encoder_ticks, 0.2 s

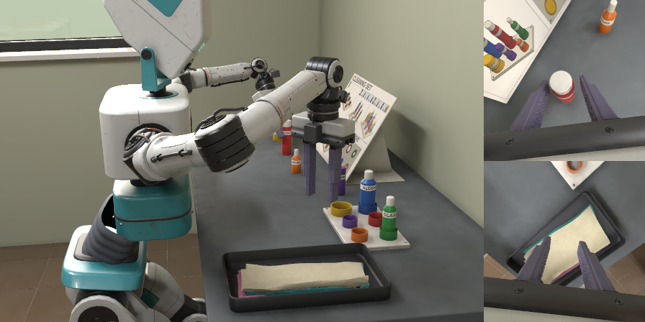R joints 128 60 -104 104 -67 104 4, 410 -311 182, 0 0 -100, 64 -77 0, 48. L joints 99 79 -95 64 -57 82 -71, 498 515 80, 33 -47 -82, -82 -57 0, 54. Torso joints 215. Base. Camera 105 -1472 654, 11 94 -32, 99 -12 -2
3500,2730,866,3227,1281,3229,2096,48,3170,2944,972,2777,1399,2984,1238,54,215,0,0,2048

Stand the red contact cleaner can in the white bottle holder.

3500,2730,866,3227,1281,3229,2096,48,3170,2944,972,2776,1399,2985,1239,31,215,0,0,2048
